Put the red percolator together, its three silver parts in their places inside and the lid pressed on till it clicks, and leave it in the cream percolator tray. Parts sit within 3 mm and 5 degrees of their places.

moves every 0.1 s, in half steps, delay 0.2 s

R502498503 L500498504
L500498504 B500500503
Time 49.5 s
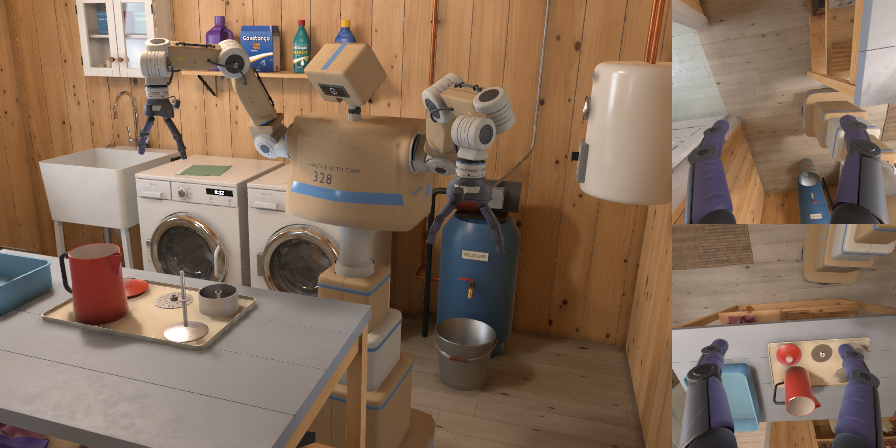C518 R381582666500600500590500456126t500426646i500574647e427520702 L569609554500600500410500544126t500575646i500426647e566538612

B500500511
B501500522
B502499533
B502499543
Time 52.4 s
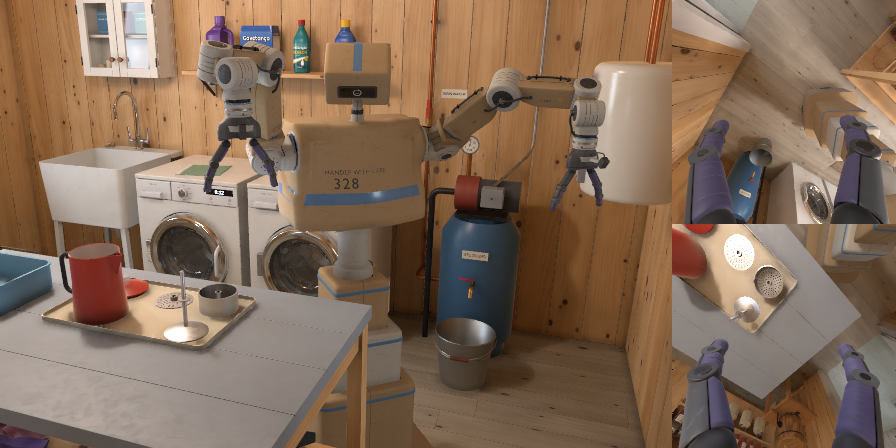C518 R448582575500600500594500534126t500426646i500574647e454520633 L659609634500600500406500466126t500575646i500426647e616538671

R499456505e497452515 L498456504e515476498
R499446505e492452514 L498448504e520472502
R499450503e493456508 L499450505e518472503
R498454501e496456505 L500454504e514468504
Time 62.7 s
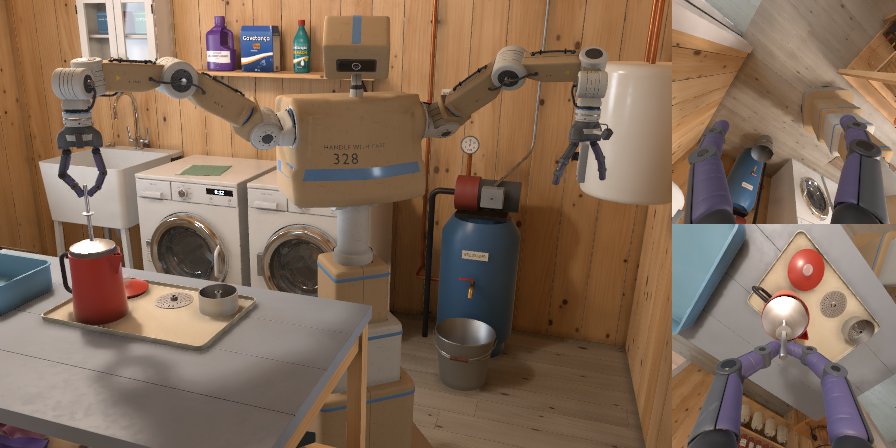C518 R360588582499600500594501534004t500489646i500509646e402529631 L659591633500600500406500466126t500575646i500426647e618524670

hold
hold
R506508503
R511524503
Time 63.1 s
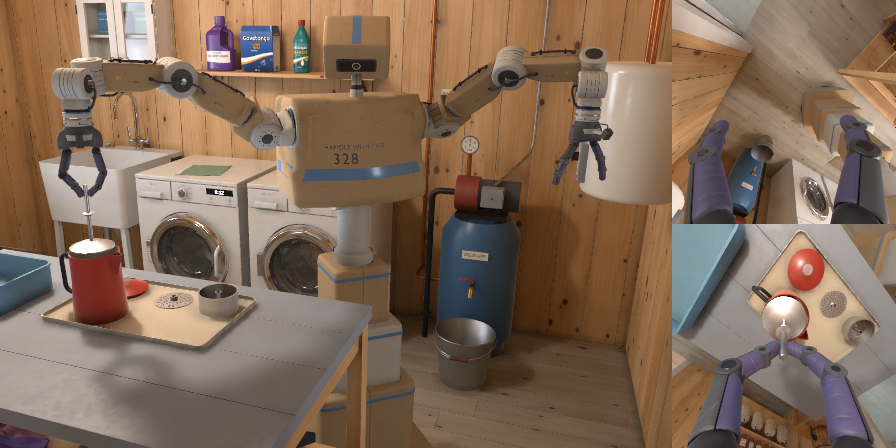C518 R360588582499600500594501534004t500489646i500509646e402529631 L659591633500600500406500466126t500575646i500426647e618524670

R507540505
R505552504
R502568503e502528476
R500578504
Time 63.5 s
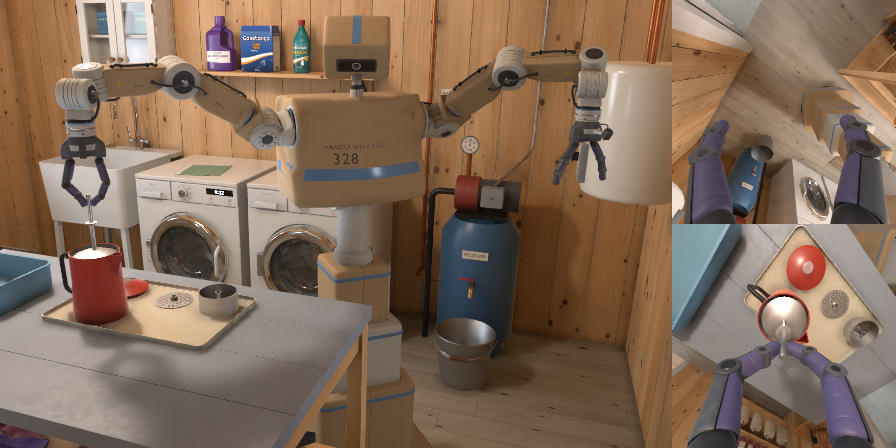C518 R361595582499600500594501534004t500489646i500509646e404528629 L659591633500600500406500466126t500575646i500426647e618524670

R500580504
R502578503
R503578505
R502572503
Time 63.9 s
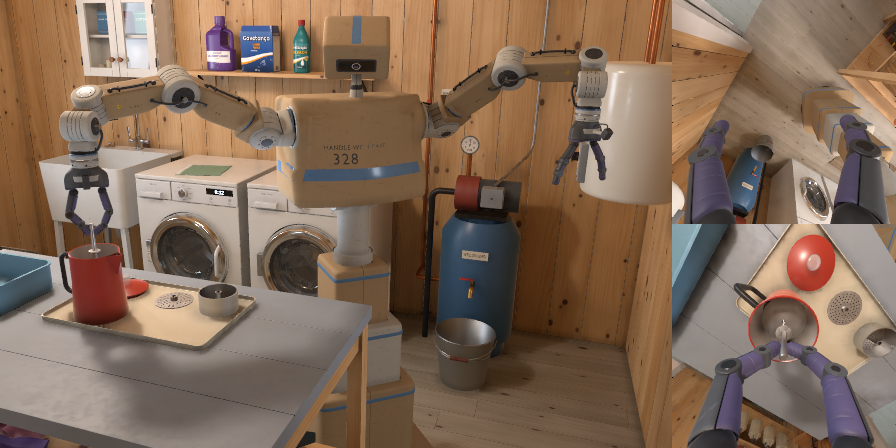C518 R361613582499600500594501534004t500489646i500509646e405535623 L659591633500600500406500466126t500575646i500426647e618524670

R500554504
R500536504
R502518503
R502508503t500508497i500489496
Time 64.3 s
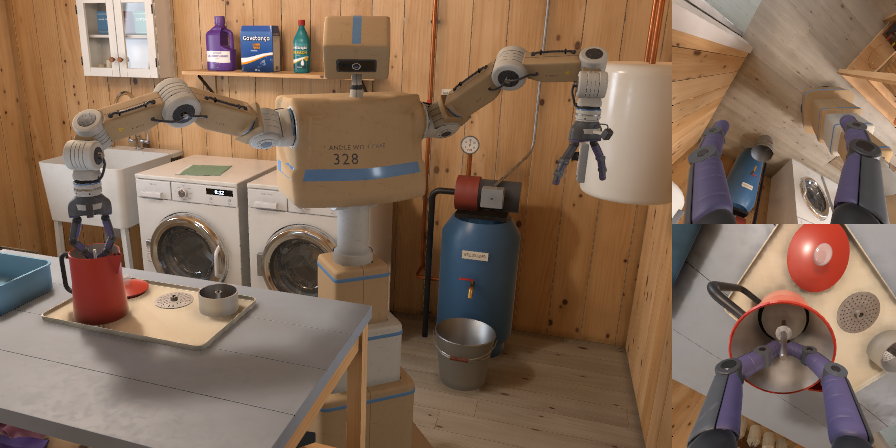C518 R361627582500600500594500534004t500489646i500509646e405542619 L659591633500600500406500466126t500575646i500426647e618524670

Rt500503499i500496499
Rt500499500i500501500
Rt500497500i500503500
Rt500495500i500505500
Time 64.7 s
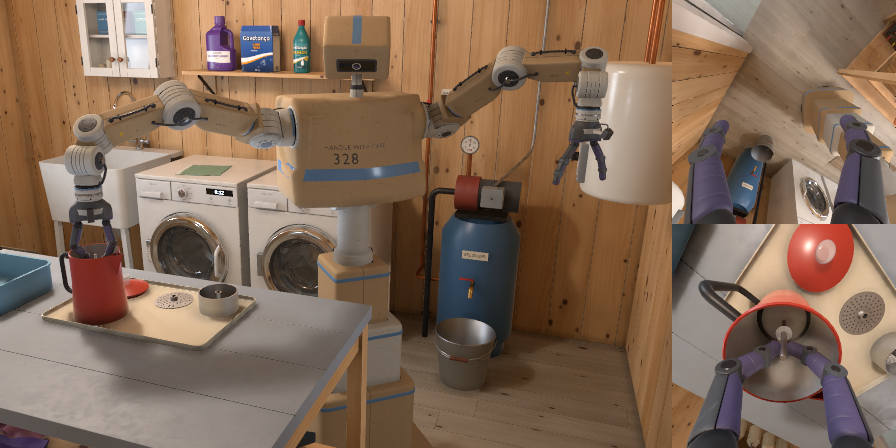C518 R361629582499600500594501534005t500489646i500510646e405544618 L659591634500600500406500466126t500575646i500426647e618524670

hold
Rt500498500
Rt500499500i500502500
Rt500499500i500502500
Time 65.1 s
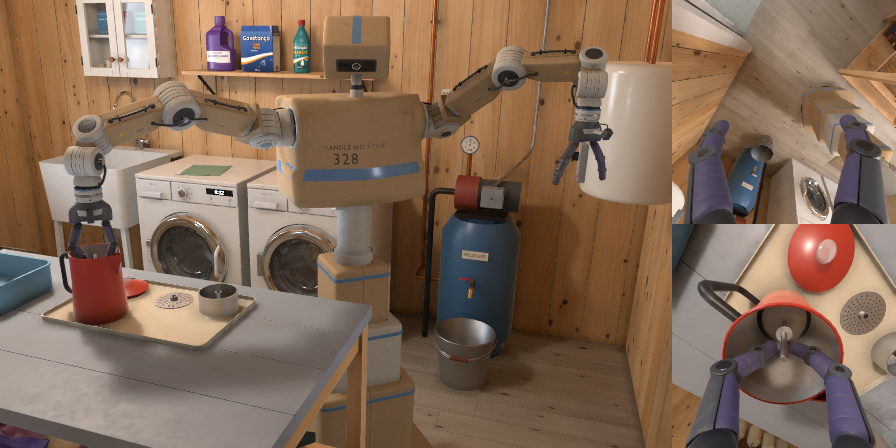C518 R361630582499600500594501534014t500484646i500515646e405544618 L659591633500600500406500466126t500575646i500426647e618524670

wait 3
R502480503
R504460502t500495500i500506500
R509436504
R517424506
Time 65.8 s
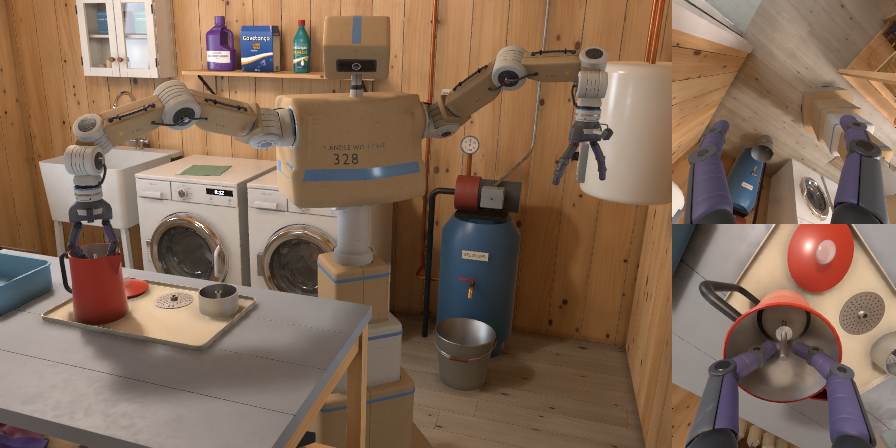C518 R361628582499600500594501534017t500483646i500516646e405543618 L659591633500600500406500466126t500575646i500426647e618524670

R540438509
R566460510502500499500
R588480511
R599492514
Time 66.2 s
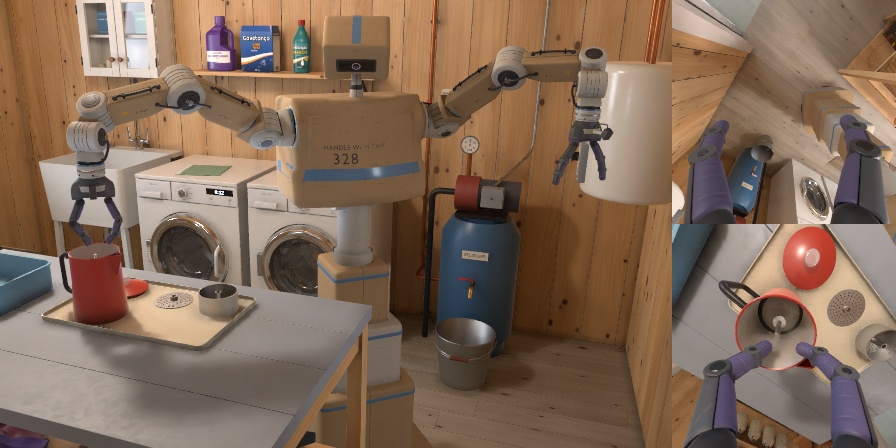C518 R365615582499600499594501534027t500478646i500522646e411533619 L659591634500600500406500466126t500575646i500426647e618524670

R603496514
R601496515
R602498517
R601500515
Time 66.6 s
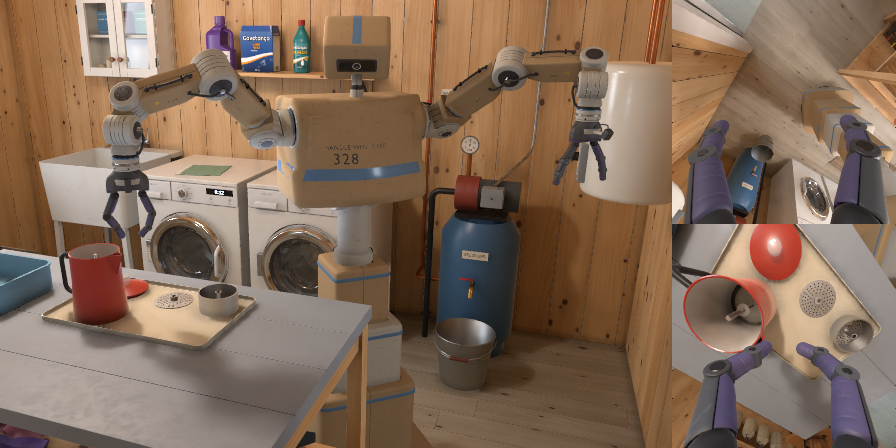C518 R385613584499600499594501534028t500478646i500522646e432525613 L659591633500600500406500466126t500575646i500426647e618524670

R603502514
R603510514
R596526514
R583542512
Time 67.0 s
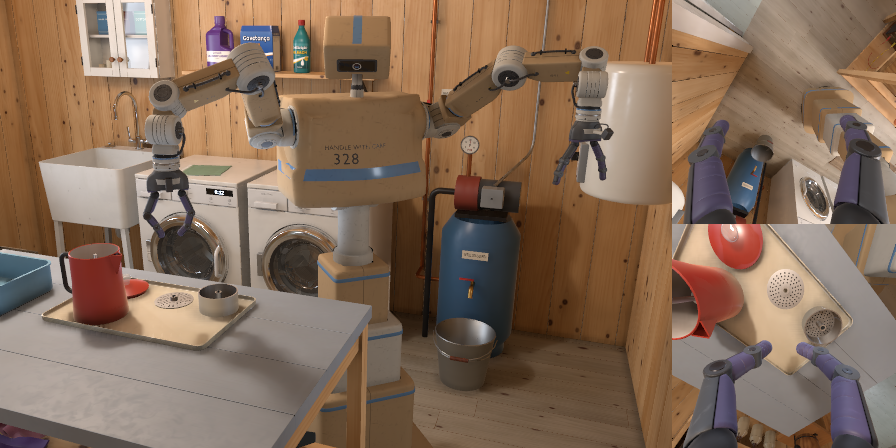C518 R407613587499600499594501534028t500478646i500522646e453522613 L659591633500600500406500466126t500575646i500426647e618524670

R566564510
R548580507501500497500
R526586505
R509578504
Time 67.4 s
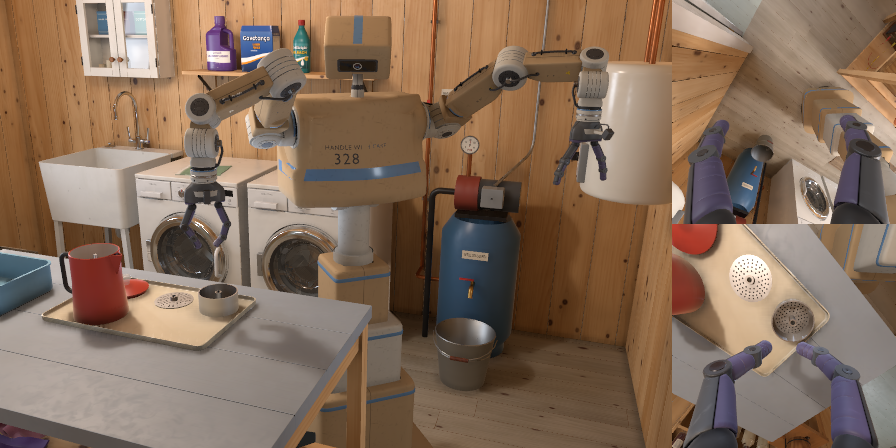C518 R426623589499600500594501534028t500478646i500522646e469527612 L659591634500600500406500466126t500575646i500426647e618524670

R502558503
R499538503
R499520503
R499508503
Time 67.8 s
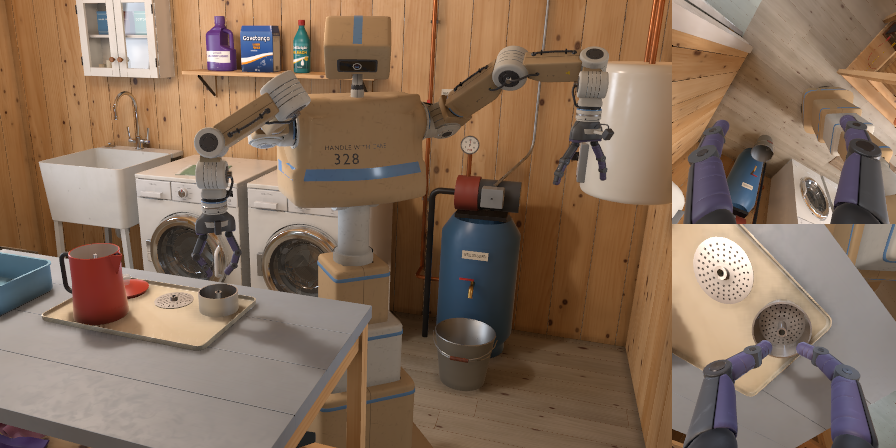C518 R430640589500600500594500534028t500478646i500522646e470538607 L659591633500600500406500466126t500575646i500426647e618524670

R499502503
hold
hold
hold
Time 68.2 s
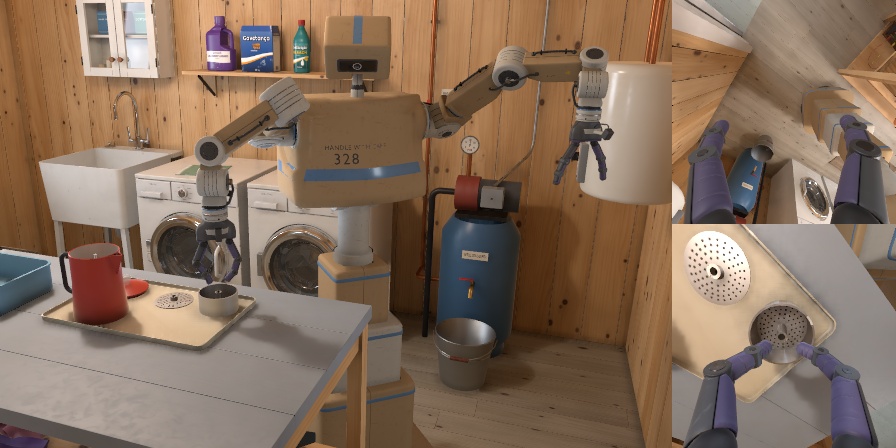C518 R430643590500600500594500534028t500478646i500522646e470540606 L659591633500600500406500466126t500575646i500426647e618524670

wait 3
R497498502
hold
hold
R498498501
hold
R499500503
R497512502
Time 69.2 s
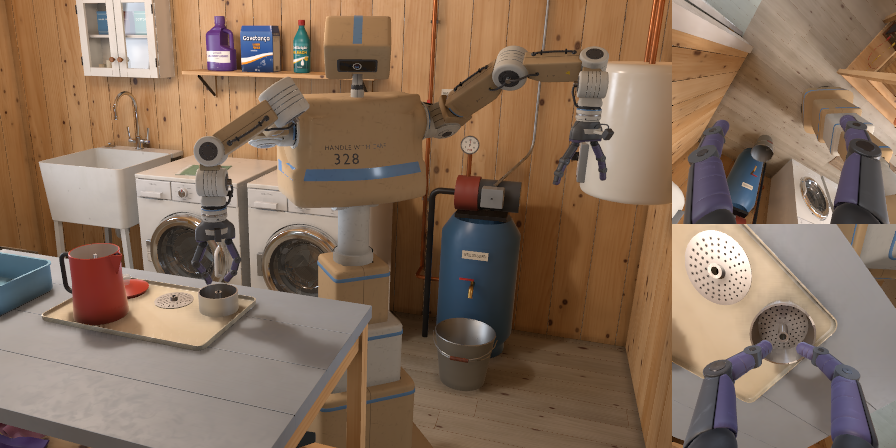C518 R430643589500600500594500534028t500478646i500522646e470540605 L659591633500600500406500466126t500575646i500426647e618524670

R497526502
R497534502
R497534502t500505500i500495500
R499524503t500501500i500499500
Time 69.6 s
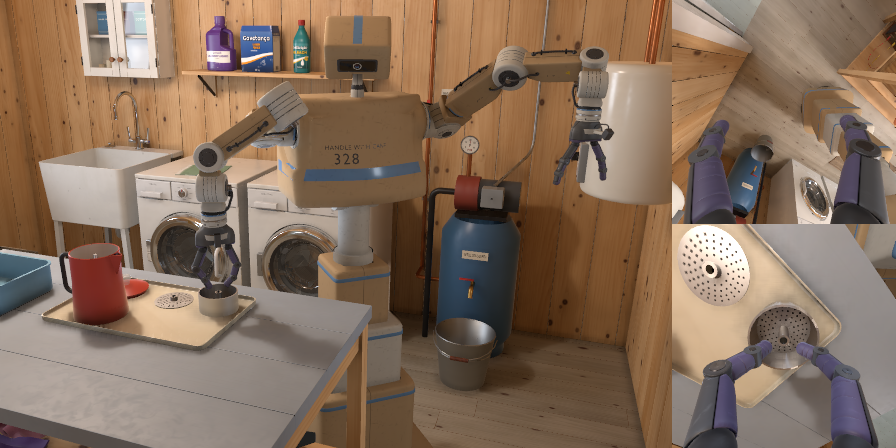C518 R429647589500600500594500534028t500478646i500522646e469543604 L659591633500600500406500466126t500575646i500426647e618524670

R499512503t500504499i500493498
R499502503t500504500i500496500
hold
Rt500503501i500498501
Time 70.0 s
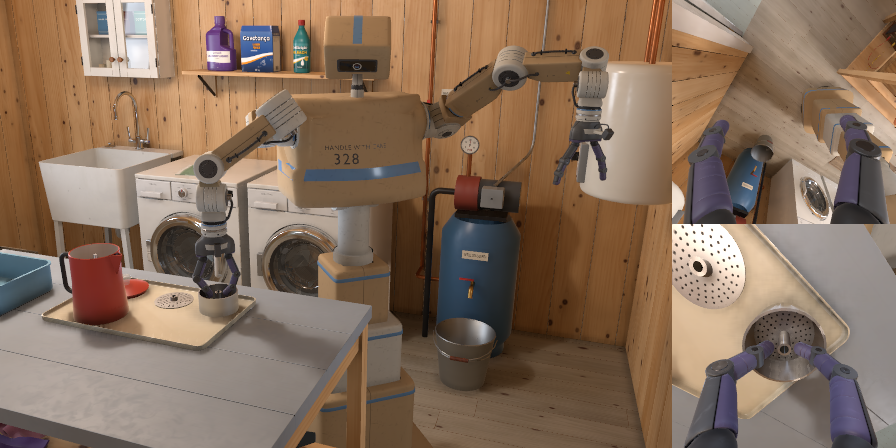C518 R429652589500600500594500534021t500481645i500518646e468547603 L659591633500600500406500466126t500575646i500426647e618524670

Rt500504501i500497501
Rt500505500i500496500
Rt500501500i500495500
Rt500504498i500494498
Rt500508496i500488495
Rt500512494i500484492
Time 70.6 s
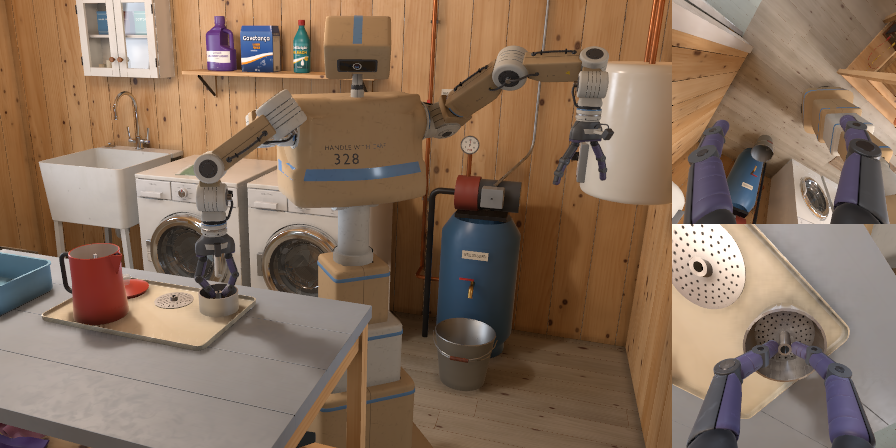C518 R429652589500600500594500534013t500486647i500515647e468547603 L659591633500600500406500466126t500575646i500426647e618524670

Rt500511495
Rt500511495i500484493
Rt500511496
hold
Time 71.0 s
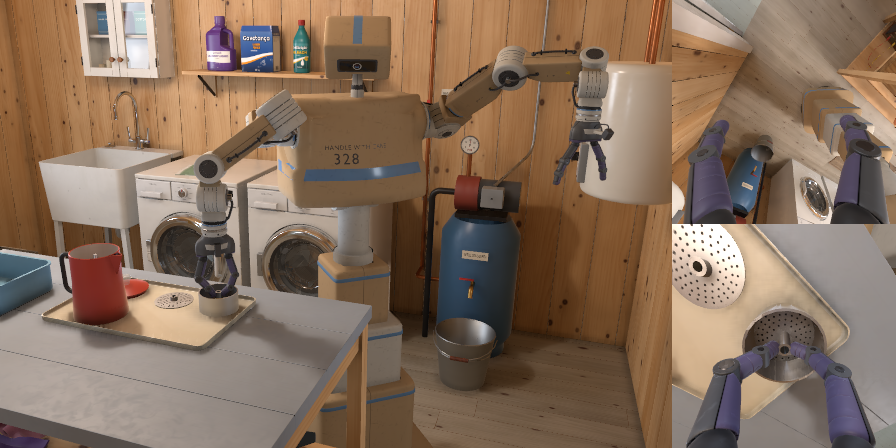C518 R429652589500600500594500534010t500487645i500514646e468547603 L659591633500600500406500466126t500575646i500426647e618524670

R499494503
R499478503
R498458501e502466511
R494430501e501446518
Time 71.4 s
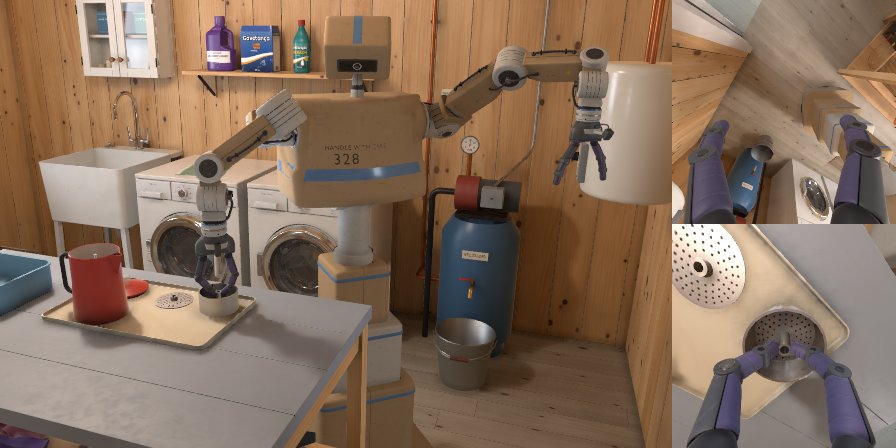C518 R429652589500600500594500534010t500487646i500514646e468547603 L659591633500600500406500466126t500575646i500426647e618524670

R487408501e501436525
R477396500e491434528
R467398499e481438527
R452404498
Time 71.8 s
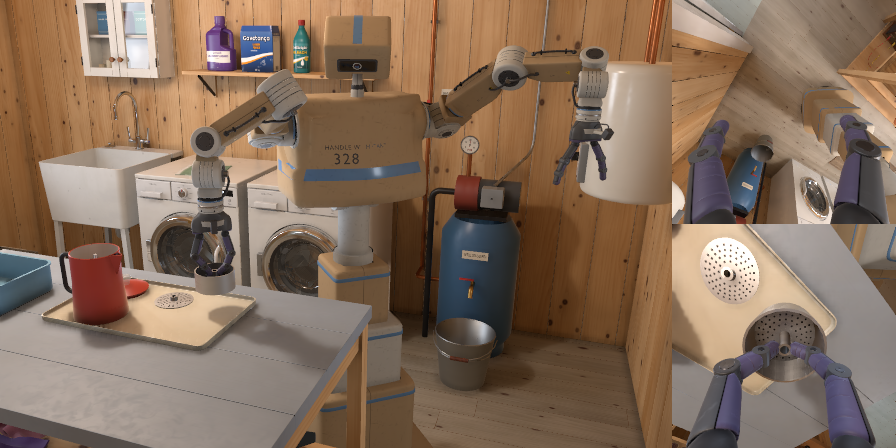C518 R427635589500600500594500534010t500487646i500514646e469536607 L659591633500600500406500466126t500575646i500426647e618524670

R439412494
R424422493
R414434492
R403448492
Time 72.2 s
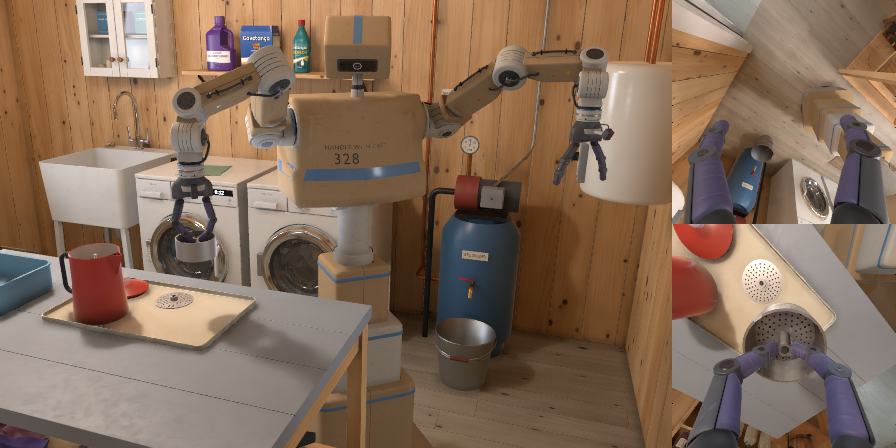C518 R416615588500600500594500534010t500487646i500514646e462524612 L659591633500600500406500466126t500575646i500426647e618524670

R398460492
R395472491
R393480491
R394490490
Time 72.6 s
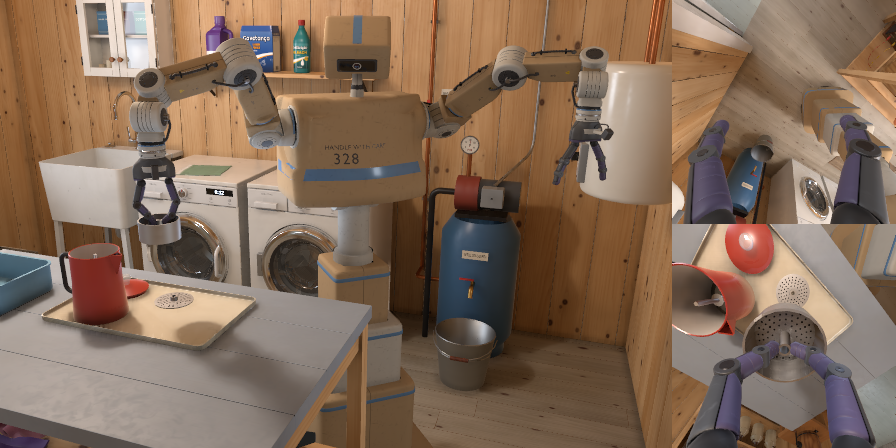C518 R395605585501600500594499534010t500487646i500514646e443520615 L659591633500600500406500466126t500575646i500426647e618524670

R395496491
R400502491
R412508491498500501500
R439518494
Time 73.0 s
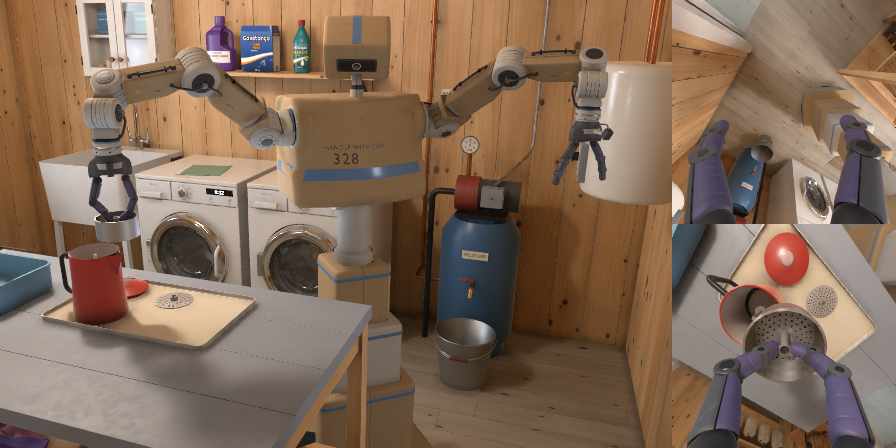C518 R372604583501600501594499534010t500487646i500514646e418525620 L659591633500600500406500466126t500575646i500426647e618524670

R473524497
R493520500
R500510500
hold
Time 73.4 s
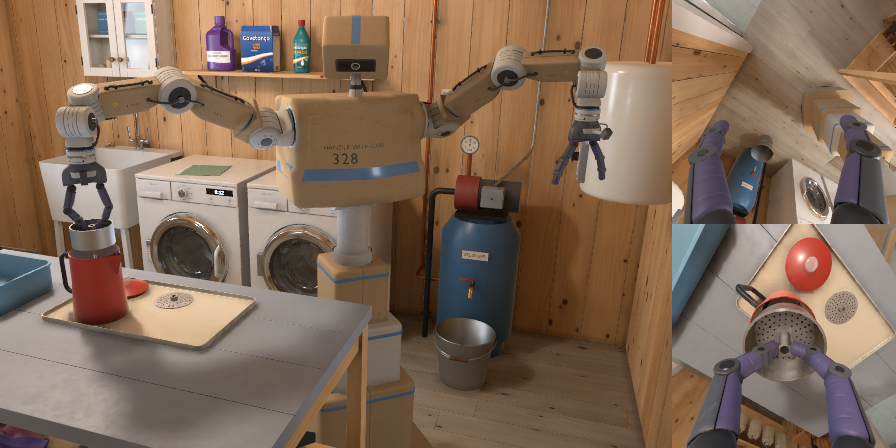C518 R360609582501600501594499534010t500487646i500514646e403535625 L659591633500600500406500466126t500575646i500426647e618524670

hold
hold
hold
hold
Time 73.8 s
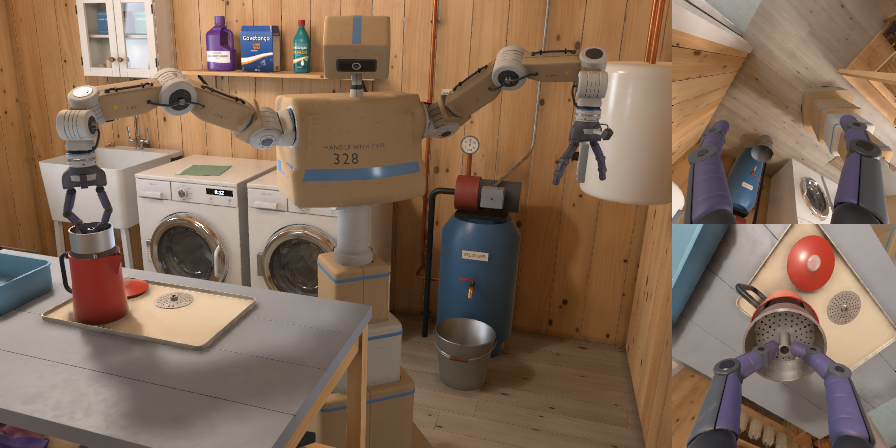C518 R360610582501600500594499534010t500487646i500514646e402536625 L659591633500600500406500466126t500575646i500426647e618524670

hold
hold
R505496504
R506496506
hold
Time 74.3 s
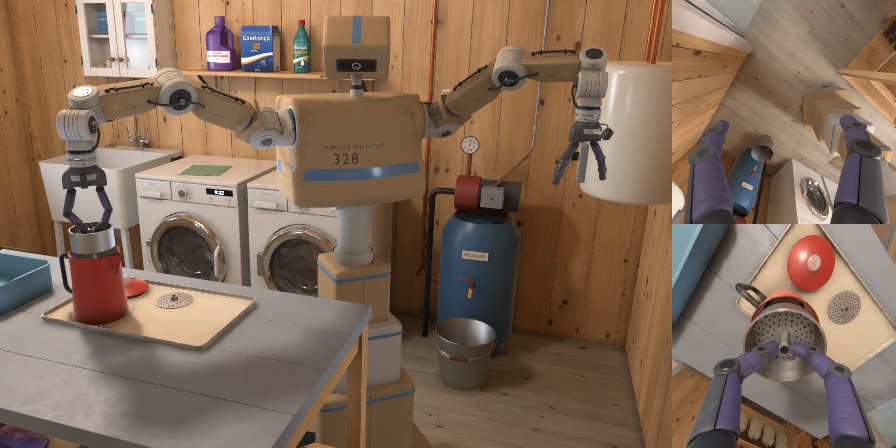C518 R360610581500600500594499534010t500487646i500514646e403536624 L659591633500600500406500466126t500575646i500426647e618524670

hold
hold
R502506503
R501516506499500503500
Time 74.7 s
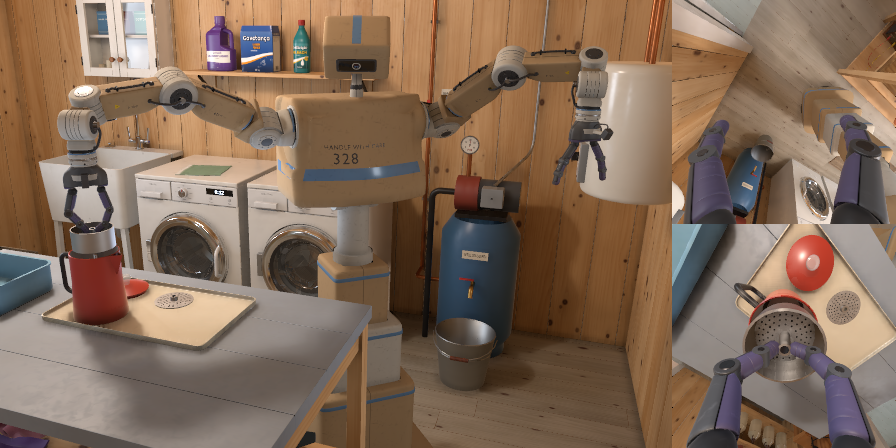C518 R360610582501600500594499534010t500487646i500514646e403536624 L659591633500600500406500466126t500575646i500426647e618524670

R501520506
R504520502499500503500
R504526502
R502534503
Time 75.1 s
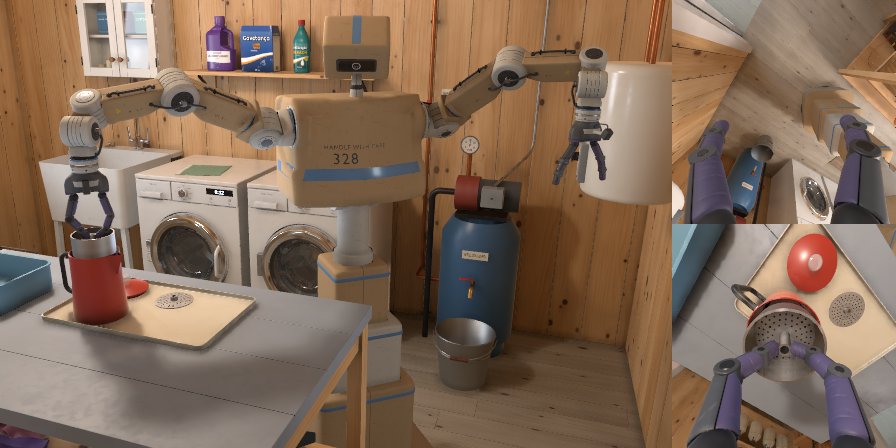C518 R360614582499600500594501534010t500487646i500514646e404537622 L659591633500600500406500466126t500575646i500426647e618524670

R500544504
R500552504
R500546504
R501534502
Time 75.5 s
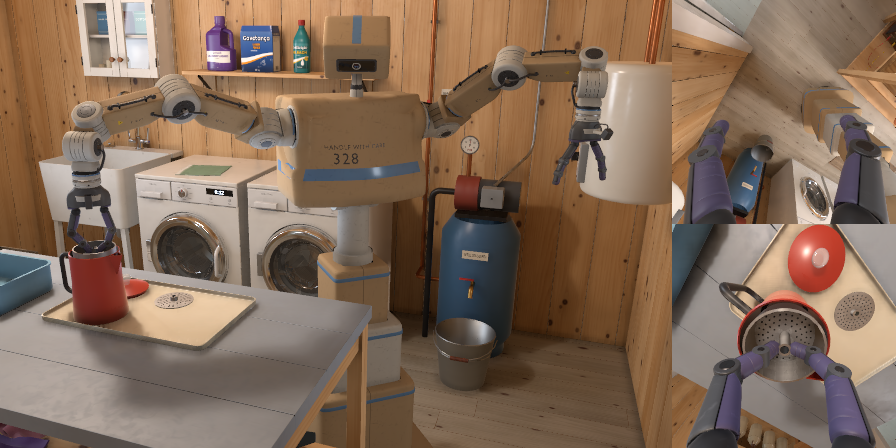C518 R360623582499600500594501534010t500487646i500514646e405540620 L659591633500600500406500466126t500575646i500426647e618524670

R502520503
R502508503t500508497i500488496
R502500503t500503499i500496499
Rt500499500i500501500
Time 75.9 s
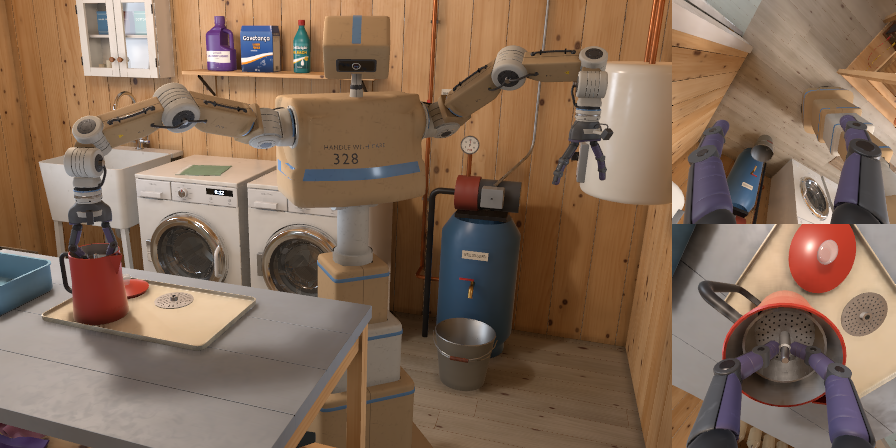C518 R360631582499600500594501534010t500487646i500514646e405545618 L659591633500600500406500466126t500575646i500426647e618524670

Rt500497500i500503500
Rt500497500i500503500
hold
Rt500497500i500501500
hold
Ri500501500
